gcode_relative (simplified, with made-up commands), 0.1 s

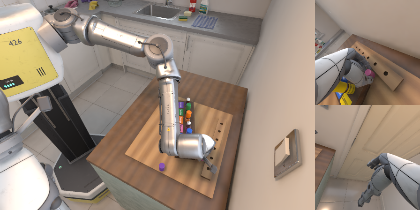R 661 -27 327, 0 0 -100, 100 0 0, 104, tips 9 -10 133, 25 112 135, 7 113 135, -11 113 131. L 722 423 37, 0 0 -100, 11 -99 0, 19, tips 16 -33 135, 25 -69 135, 7 -68 135, -11 -43 71. Base. Camera 843 67 699, -52 44 -73, 64 77 0

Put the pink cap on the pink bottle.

T1 G91 G1 X-0.3 Y-0.2 Z0.2
T2 G91 G1 X0.0 Y0.0 Z0.0 A0.0 B0.0 C0.0 S3.3
T2 M100 (thumb) -1.0 3.7 -0.9
T2 M100 (index) 0.1 1.2 0.1
T2 M100 (middle) 1.0 -3.9 0.1
